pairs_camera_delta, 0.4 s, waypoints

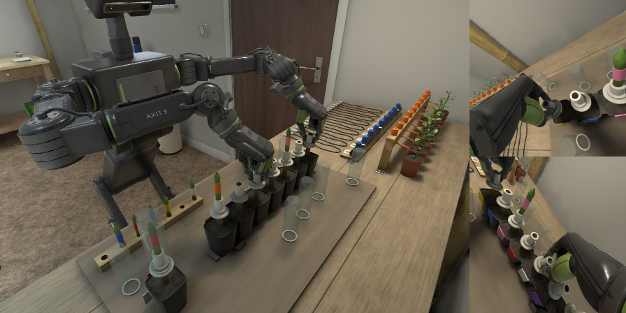R 55 48 636, 5 86 50, 98 6 -21, 5, tips 14 33 124, 16 60 125, 7 45 63, -10 43 56, -22 41 51. L 233 -57 802, 5 87 49, -89 -19 41, 5, tips 15 -33 124, 16 -59 125, 7 -45 62, -10 -43 56, -22 -42 51. Base. Camera 520, -3 -86 -51

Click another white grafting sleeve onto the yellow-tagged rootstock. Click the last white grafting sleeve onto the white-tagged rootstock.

R: position x=+1 y=-1 z=+0 rotation rx=+0.1 ry=-0.1 rz=+0.1 grip=-5 thumb thumb_x=+1 thumb_y=+7 thumb_z=-2 index index_x=+1 index_y=-7 index_z=-2 middle middle_x=+0 middle_y=+0 middle_z=+0 ring ring_x=+0 ring_y=+0 ring_z=+0 little little_x=+0 little_y=+0 little_z=+0 | L: position x=+1 y=-1 z=+0 rotation rx=+0.2 ry=-0.1 rz=+0.1 grip=-5 thumb thumb_x=+0 thumb_y=-7 thumb_z=-2 index index_x=+1 index_y=+7 index_z=-2 middle middle_x=+0 middle_y=+0 middle_z=+0 ring ring_x=+0 ring_y=+1 ring_z=+0 little little_x=+0 little_y=+0 little_z=+0 | base forward=+0 left=+0 turn_left=+0.0
